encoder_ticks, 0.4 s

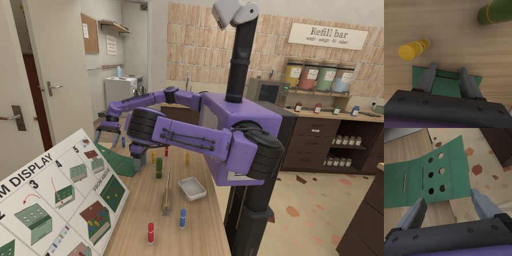R joints 91 60 72 73 -23 -71 120, 592 -315 56, 17 62 -76, 96 -26 0, 94. L joints 98 -15 67 74 84 82 -138, 392 -163 15, -3 1 -100, 32 95 0, 49. Torso joints 775. Base. Camera 308 599 512, -18 -92 -36, -98 16 9
3087,2735,2862,2884,1784,1245,3412,94,3165,1876,2810,2891,3002,2979,475,49,775,0,0,2048

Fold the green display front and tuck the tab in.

3009,2877,2941,3004,2050,1259,3236,94,3148,1871,2800,2871,3003,2974,469,49,774,0,0,2048
